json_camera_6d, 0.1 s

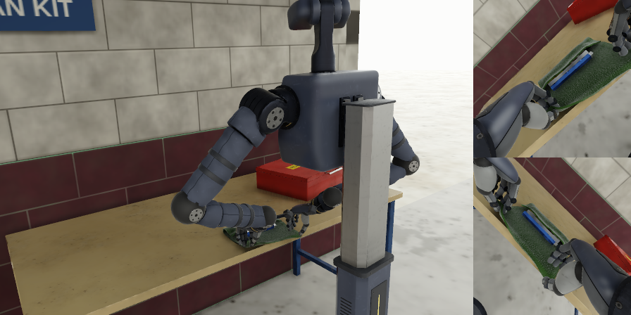R 233 286 1506, -13 91 40, -75 -36 56, 30, tips 15 24 124, 21 69 125, 4 69 125, -13 69 121, -28 72 109. L 54 319 1421, -6 89 45, 40 43 -81, 0, tips 17 -45 123, 24 -56 126, 4 -54 124, -12 -50 122, -28 -51 109. Base. Camera 697, -4 -97 -25
{"right": {"position": [0.233, 0.286, 1.506], "rotation": [-0.650, 0.222, -0.727, -0.748, -0.356, 0.560], "gripper": 0.030, "thumb": [0.015, 0.024, 0.124], "index": [0.021, 0.069, 0.125], "middle": [0.004, 0.069, 0.125], "ring": [-0.013, 0.069, 0.121], "little": [-0.028, 0.072, 0.109]}, "left": {"position": [0.054, 0.319, 1.421], "rotation": [0.913, -0.137, 0.385, 0.404, 0.434, -0.805], "gripper": 0.000, "thumb": [0.017, -0.045, 0.123], "index": [0.024, -0.056, 0.126], "middle": [0.004, -0.054, 0.124], "ring": [-0.012, -0.050, 0.122], "little": [-0.028, -0.051, 0.109]}, "base": [0.000, 0.000, 0.000]}

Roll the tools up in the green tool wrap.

{"right": {"position": [0.231, 0.280, 1.506], "rotation": [-0.650, 0.219, -0.727, -0.748, -0.349, 0.564], "gripper": 0.035, "thumb": [0.015, 0.020, 0.124], "index": [0.021, 0.073, 0.125], "middle": [0.004, 0.073, 0.125], "ring": [-0.013, 0.073, 0.121], "little": [-0.028, 0.075, 0.109]}, "left": {"position": [0.054, 0.319, 1.421], "rotation": [0.913, -0.137, 0.385, 0.404, 0.434, -0.805], "gripper": 0.000, "thumb": [0.019, -0.069, 0.110], "index": [0.020, -0.039, 0.118], "middle": [0.005, -0.048, 0.122], "ring": [-0.012, -0.051, 0.122], "little": [-0.028, -0.051, 0.109]}, "base": [0.000, 0.000, 0.000]}
